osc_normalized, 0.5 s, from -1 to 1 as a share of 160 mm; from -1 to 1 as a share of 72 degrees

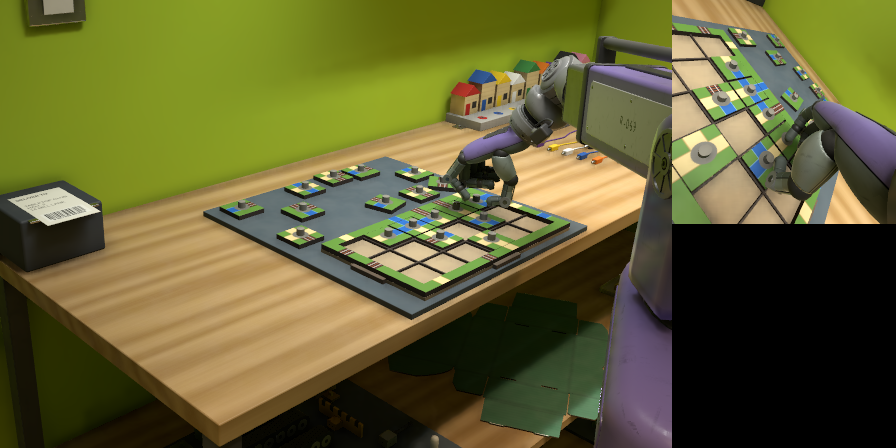R 362 -506 39, -1 1 -100, 100 -9 -1, 9, tips 18 27 105, 18 68 105, 7 35 83, -8 31 75, -18 31 67. Camera 172 699 517, 30 -87 -40, -94 -35 4

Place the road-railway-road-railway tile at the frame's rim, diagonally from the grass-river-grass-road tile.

[0.533, -0.351, -0.031, -0.007, -0.008, -0.344, 0.80, 0.000, 0.000, 0.000, 0.000, 0.000, 0.000, -0.001, 0.007, 0.021, 0.001, 0.006, 0.018, -0.002, 0.012, 0.018]
